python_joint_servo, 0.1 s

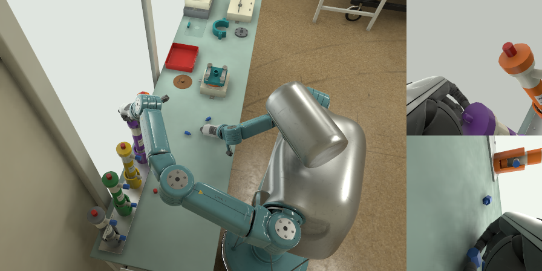R joints 18 32 -44 120 -22 -93 26, 435 -266 1, 7 -61 -79, 99 11 0, 7, tips 18 31 106, 18 63 108, 6 43 74. L joints 108 4 -91 58 70 -68 48, 667 -8 267, 0 0 -100, -98 18 0, 29, tips 15 -17 109, 16 -77 109, 6 -44 63. Torso joints 259. Base. Camera 194 563 1254, 18 -52 -83, -93 -36 3
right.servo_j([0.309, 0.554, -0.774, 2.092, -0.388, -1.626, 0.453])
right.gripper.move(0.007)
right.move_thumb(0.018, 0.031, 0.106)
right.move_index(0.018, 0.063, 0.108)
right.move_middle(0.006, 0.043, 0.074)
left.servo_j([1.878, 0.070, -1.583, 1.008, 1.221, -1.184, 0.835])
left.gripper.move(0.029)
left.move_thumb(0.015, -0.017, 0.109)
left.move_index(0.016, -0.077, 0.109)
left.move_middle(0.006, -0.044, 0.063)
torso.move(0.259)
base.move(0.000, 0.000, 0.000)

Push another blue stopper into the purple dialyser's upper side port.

right.servo_j([0.308, 0.555, -0.774, 2.092, -0.387, -1.626, 0.453])
right.gripper.move(0.004)
right.move_thumb(0.018, 0.033, 0.106)
right.move_index(0.019, 0.059, 0.108)
left.gripper.move(0.013)
left.move_thumb(0.016, -0.037, 0.104)
left.move_index(0.019, -0.058, 0.102)
